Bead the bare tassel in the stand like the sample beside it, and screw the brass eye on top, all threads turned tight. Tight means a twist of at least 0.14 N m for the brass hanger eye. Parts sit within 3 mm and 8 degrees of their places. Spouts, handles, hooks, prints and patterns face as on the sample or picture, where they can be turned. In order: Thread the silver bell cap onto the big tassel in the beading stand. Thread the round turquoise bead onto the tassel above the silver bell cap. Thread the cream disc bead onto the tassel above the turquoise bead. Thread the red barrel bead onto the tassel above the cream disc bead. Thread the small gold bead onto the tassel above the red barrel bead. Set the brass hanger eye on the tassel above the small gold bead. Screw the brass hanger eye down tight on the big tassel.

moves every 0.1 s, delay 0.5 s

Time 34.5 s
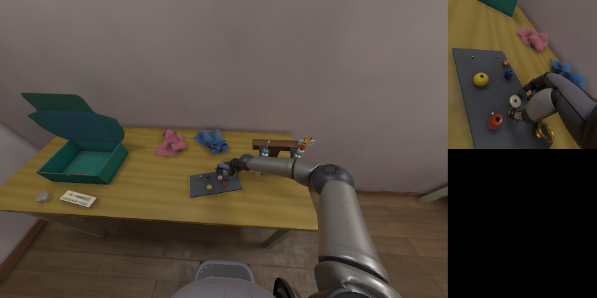C549 R491668348478596480433500574020t512517604i513562606m506537562r492534555e564588298

Rt500505500i500494500
Ri500494500
R499499500t500504500i500494500
Rt500504500i500494500
Ri500494500
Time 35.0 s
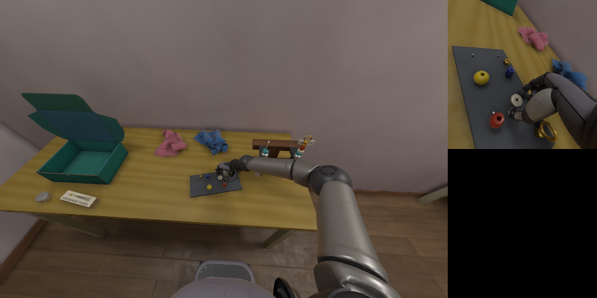C549 R491669348478596480433500574020t512517604i513562606m506537562r492534555e564588298

Rt501502500i501496499
Rt501507498i501492497m500500499r500500499
Rt501511497i502489496m500500497r500500497
Rt501512496
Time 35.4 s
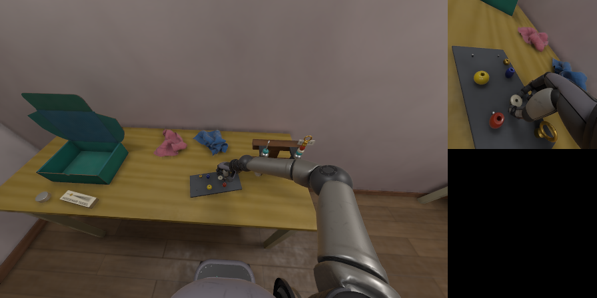C549 R491669348478596480433500574012t512522604i513555606m506537562r492534555e564588298

R499498499t501513497i502489497m500500497
R499492499t501512497m500500497r500500498e505498498
R499483499r500500498e506491499
R501470500500501500500i501488496m500500497r500500498e509480499
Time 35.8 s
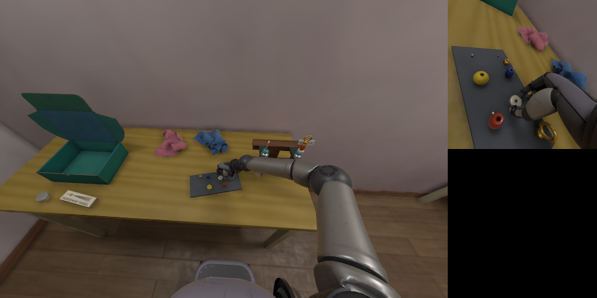C549 R491669348478596480433500574010t513522605i513552605m506537562r492534555e564588298

R504458500500503500500e512469498
R511448501500505500500i502488496m500500498r500500498e518462494
R518441501500507500500m500500498e524460488
R525438502500507500500
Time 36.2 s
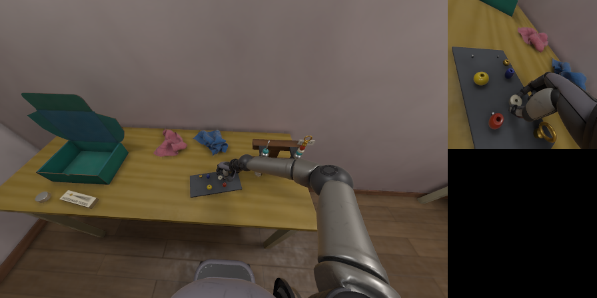C549 R491667348478596480433500574009t512523604i513553606m506537557r492534551e565587298

R530438502500508500500m500500498r500501498
R532439502500508500500
R533439502500508500500
R534440502499508500500e526480473
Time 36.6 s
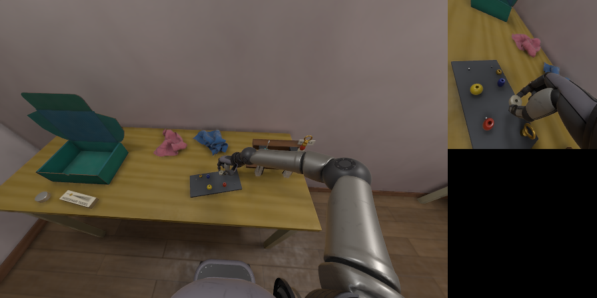C549 R494651349477596482436500577009t512523604i513553606m506537555r492534549e570576296

R535440503499508500500m500501500r500501499
R538443503500508500500
R542446504500508500500
R548452504500508500500
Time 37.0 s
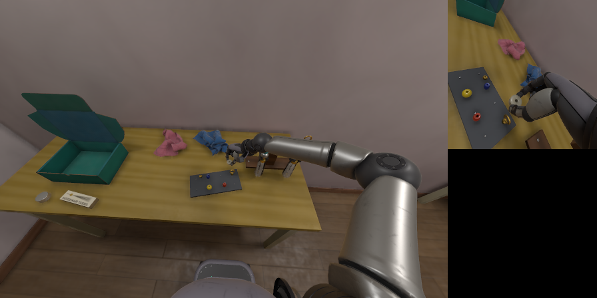C549 R505631350476596484444499583009t512523604i513553606m506537553r492535547e580565289

R552459505500509500500
R554470505500509500500
R551481505500508499500
R541490503499506499500
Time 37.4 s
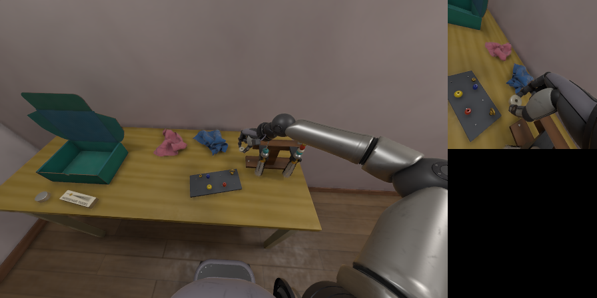C549 R518611351474596486452500588010t512523604i513553606m506538553r492536547e587559280

R529496503500504499500
R516499501500503500500
hold
hold
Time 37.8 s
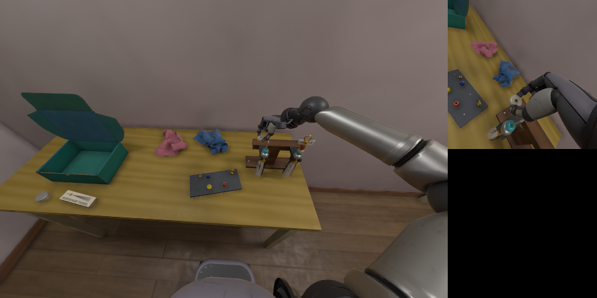C549 R535599354472595489462499592010t512523604i513552606m506538553r492536547e593557272

hold
hold
Rt502511497
R498499499e501505501
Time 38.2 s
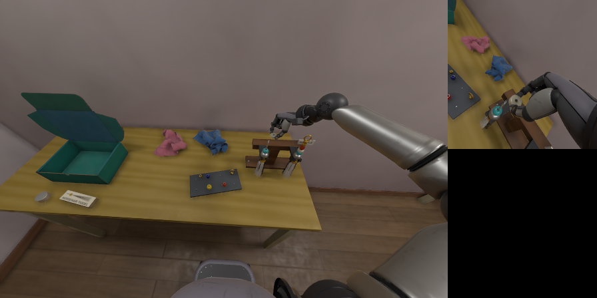C549 R543599354472595490465500594010t512523604i513552606m506538553r492536547e595558269

R492501498e500503502
R487505497
R487508497
R490511497
R495511498
R498512499
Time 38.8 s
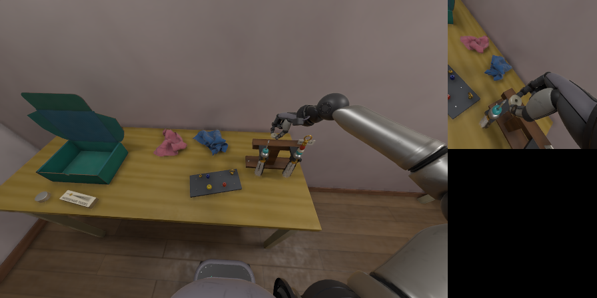C549 R543599354472596490466500594010t513523604i513552606m506538553r492536547e595559269

R499516499
R499521500
R499526499
R499528500
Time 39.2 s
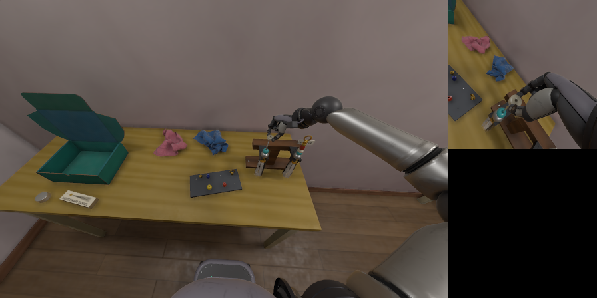C549 R540601354472596490466500594010t513523604i513552605m506538553r492536547e595559270

R499524499
R499518499
R498510499
hold
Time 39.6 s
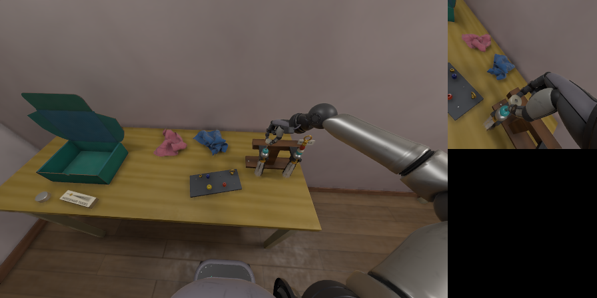C549 R540607354472595490466500594010t513523604i513552605m506538553r492536547e595560270

hold
hold
Rt502509498i501491498
R499498500t500503499i500497499
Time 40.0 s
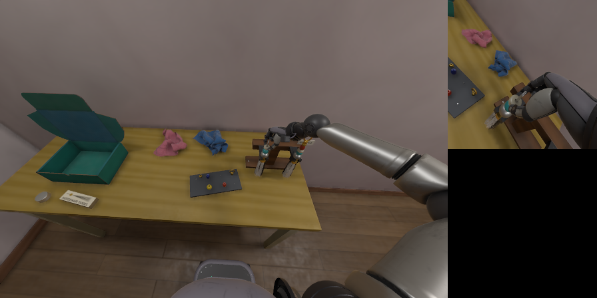C549 R540616353472595490466500594010t513523604i513552605m506538553r492536547e595563271

Rt500499500i500501500
Rt500498500i500502500
Rt500497500i500503500
Rt500496500i500504500
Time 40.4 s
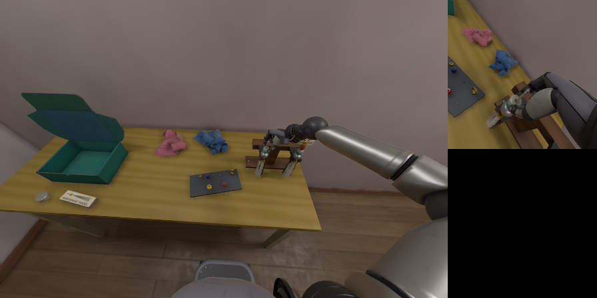C549 R540616353472595490466500594010t513523604i513552606m506538553r492536547e595563271

R499499499t500495500i500506500m500499504r500499504
Rt500498500m500500505r500498505
Rm500500505r500498506
Rm499500505r500499505
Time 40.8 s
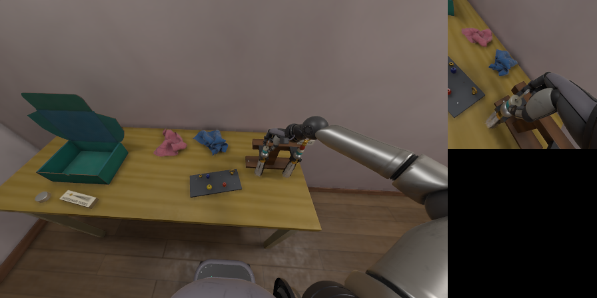C549 R540616354472596490466500594012t513521604i513554606m506538553r492536547e595563271

R499498499r500500504
R499495499m500499503
R499489499
R499478500
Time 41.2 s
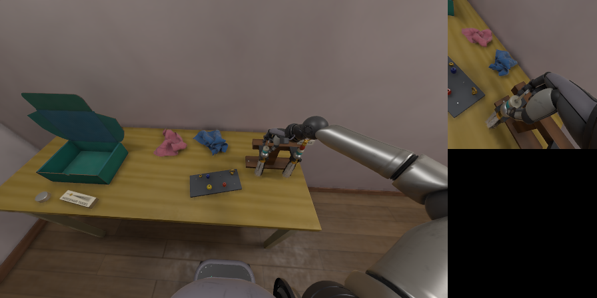C549 R540616354472596490466500594019t513517604i513560606m506537557r492534550e595563271

R498467499m500500501e500493497
R494456498e499490497
R487453495
R471463489500502501500
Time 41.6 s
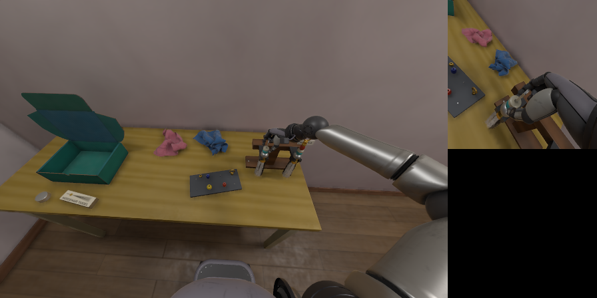C549 R540615353472596490466500594019t513517604i513561606m505537561r492534555e595562271

R456482483499503502500
R449509480499504503500
R451529481499504503500e493498510
R459546484499504503500
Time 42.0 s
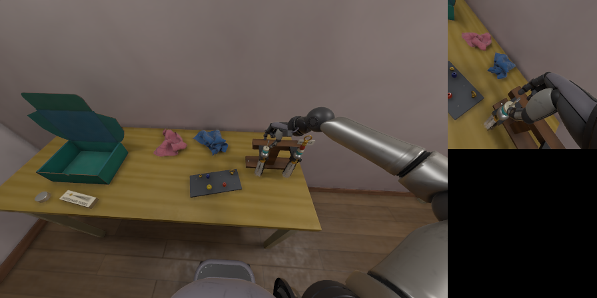C549 R539604353472595490466500594019t513517604i513561606m505537562r492534555e595559270

R466554486499503503500
R472558488499503503500
R475560489499503503500e490516520
R477561490499503503500e490523521
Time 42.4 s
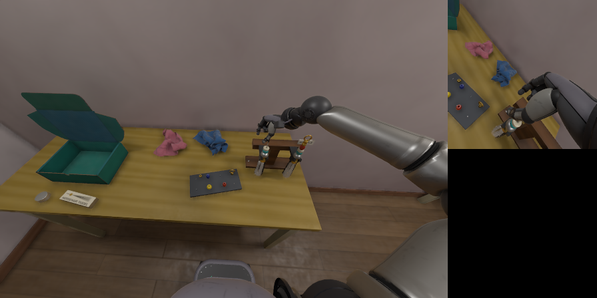C549 R526600348470595491469500595019t513517604i513561606m505537562r492534555e592555272

R478562491500503503500e489532522
R479562492500503503500e490538520
R479560492500503502500e491543517
R480555492500503502500
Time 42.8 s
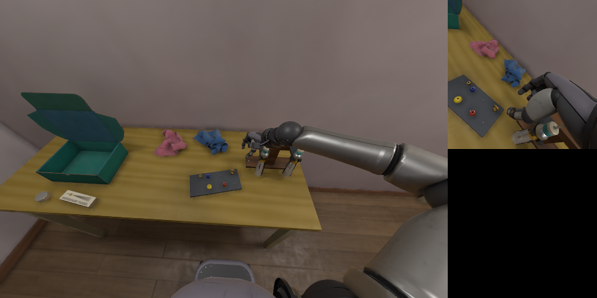C549 R515615344467594491472500596019t513517604i513561606m505537562r492534555e590556276

R482549493500503502500
R487537495500503502500
R490526496
R494514497
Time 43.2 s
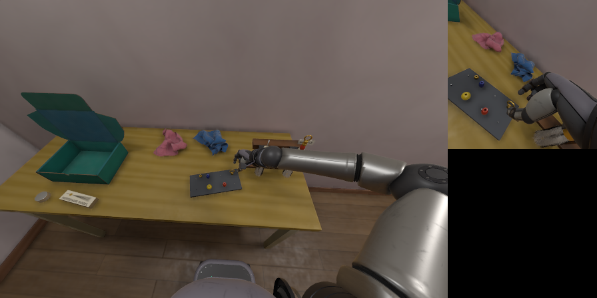C549 R507639341463592491476500597019t513517604i513561606m505537562r492534555e586569285

hold
hold
hold
R497504499
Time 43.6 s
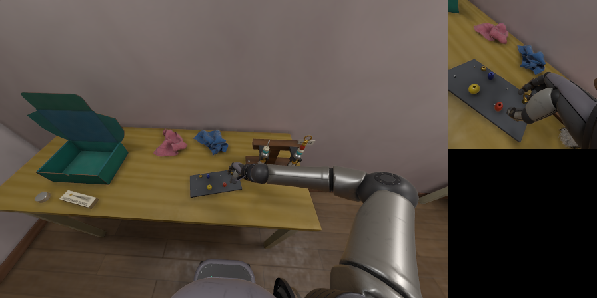C549 R502654339461592491479500598019t513517604i513561606m505537562r492534555e583580287

R494509499
R490515498
R488518498500501500500
R489518497
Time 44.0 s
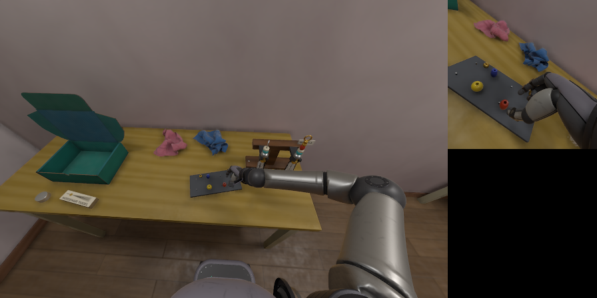C549 R501657338460591492480500598019t513517604i513561606m505537562r492534555e582583287

R493516498
R496513499
R498511499
hold
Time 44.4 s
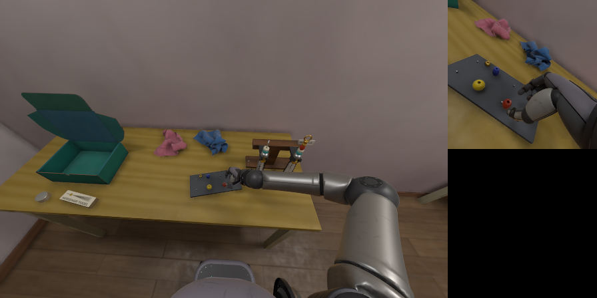C549 R499661338460591492480500598019t513517604i513561606m505537562r492534555e581585288

R499503499
hold
hold
hold
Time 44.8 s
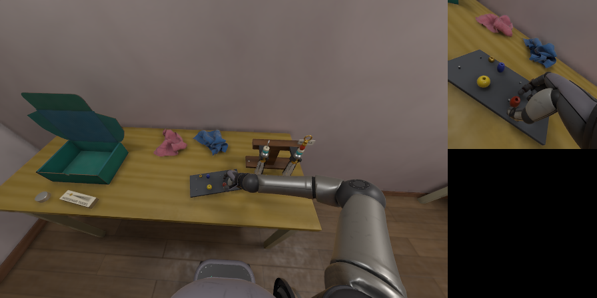C549 R497667337460591492481500598019t513517604i513561606m505537562r492534555e578591289

Rt500504500i500494499
Ri500493499
Rt500504500
Rt500504500i500496500
Ri500497500
Rt500504500i500497500
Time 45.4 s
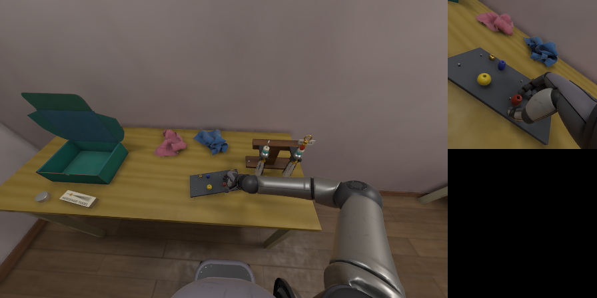C549 R497667337460591492481500598018t513518604i513560606m505537562r492534555e578592289

Rt500504500i500496500
Rt500501500i500499500
Rt500505498i500495498m500500499r500500499
Rt500509497i501491496m500500497r500500497
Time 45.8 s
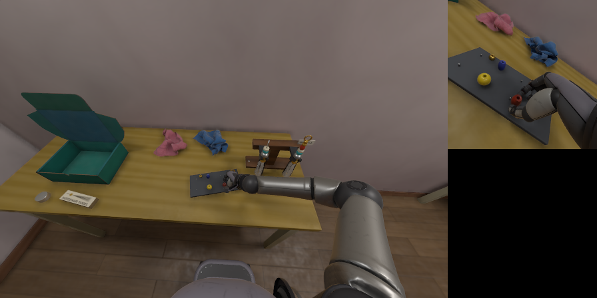C549 R497667337460591492481500598010t513523604i513554605m505537562r492534555e578592289

R499499500t501510497i502490497
R499492500t501510497m500500497
R499484500m500500497r500500498
R500471500500499500500i501490497r500500498
R503460500m500500497r500500498
R509448503500498500500
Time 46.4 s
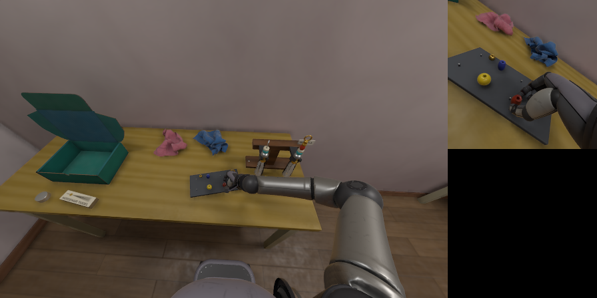C549 R497667337460591492481500598007t513524604i513552605m505537561r492534554e578592289

R515441505500497500500m500500497r500500498
R521438508500497500500
R525437509500497500500
R528437510500497500500m500501498r500501498
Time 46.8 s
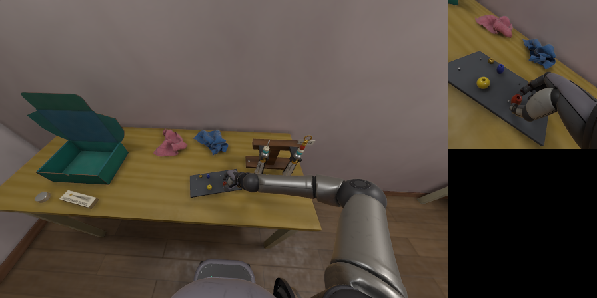C549 R497662338460591492480500598006t512525604i514552605m506537557r492534551e580586289

R529438510500496500500
R530439511
R530439511500496500500
R533441511499496500500t502510498r500501499
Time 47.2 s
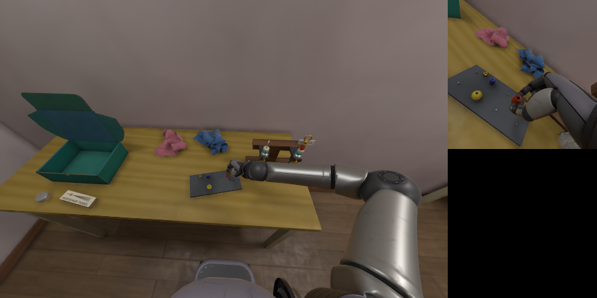C549 R503643340460591491478500597006t512525604i513551605m506537554r492534549e585571285

R537444512499496500500
R543451514499496500500
R547458517500496500500e510507487
R549470517500496500500
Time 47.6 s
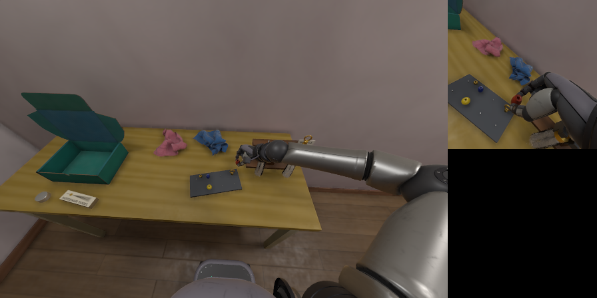C549 R512624343461591490474499597007t512525604i513551605m506538553r492535547e589560279

R547480517500496500500
R538490513500497500500
R527496510
R514499505
